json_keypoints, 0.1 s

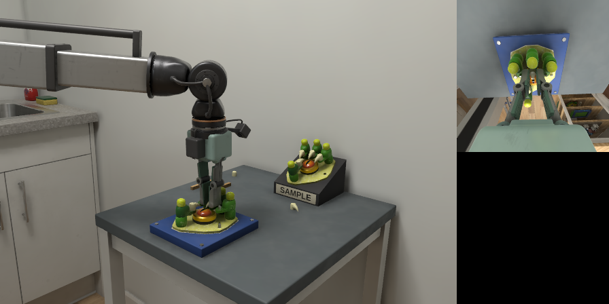R 542 -553 66, 1 -1 -100, 0 -100 1, 12. Base. Camera 1 -1083 366, 72 64 -27, 67 -74 1
{"arm": {"points": [540.6, -551.8, 185.6, 542.2, -537.2, 65.4, 542.1, -568.9, 65.7]}, "base": [0.0, 0.0, 0.000]}

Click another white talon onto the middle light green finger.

{"arm": {"points": [542.3, -552.7, 186.1, 542.2, -543.1, 66.1, 542.1, -563.1, 66.1]}, "base": [-0.1, 0.0, 0.000]}
